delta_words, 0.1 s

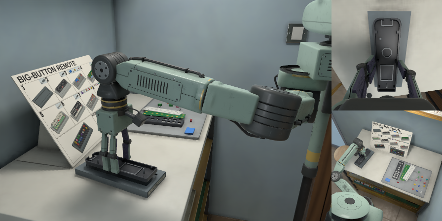R -124 361 617, 1 100 0, 45 -1 89, 57. Camera 419, 0 34 94, 100 0 0

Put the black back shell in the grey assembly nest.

R down 4 away 1 tipaway 0 close 10
